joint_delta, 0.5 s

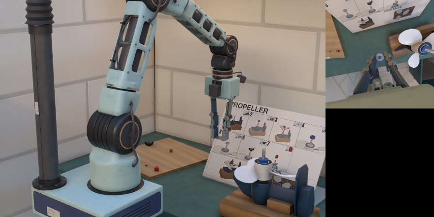R joints 0 16 -6 108 2 57 -7, 467 -41 231, -1 1 -100, 0 -100 -1, 26. Torso joints 382. Base. Camera -878 -900 744, 75 61 -26, 63 -78 0

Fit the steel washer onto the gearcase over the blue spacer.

R613495453450506558341495 B500500500
